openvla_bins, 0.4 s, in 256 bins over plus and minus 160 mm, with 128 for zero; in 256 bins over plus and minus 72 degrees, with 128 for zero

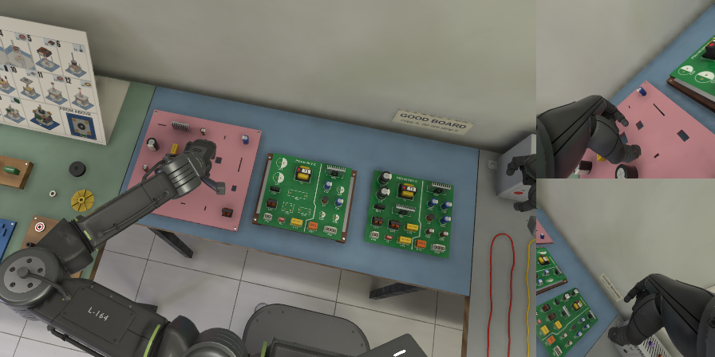R 399 15 684, 0 32 95, -4 -95 32, 29, tips 13 10 104, 12 68 105, 6 37 63, -8 34 56, -18 32 50. L -137 -32 998, 0 33 94, -21 92 -32, 21, tips 12 -16 105, 13 -63 105, 5 -36 62, -9 -34 55, -18 -33 48. Base. Camera 1009, 0 -32 -95

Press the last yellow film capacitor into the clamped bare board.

128 128 128 128 128 128 93 128 128 128 128 128 128 128 128 128 128 128 128 128 128 128 78 101 145 128 128 128 66 128 128 128 128 128 128 128 128 129 128 128 128 128 128 129 128 128 128
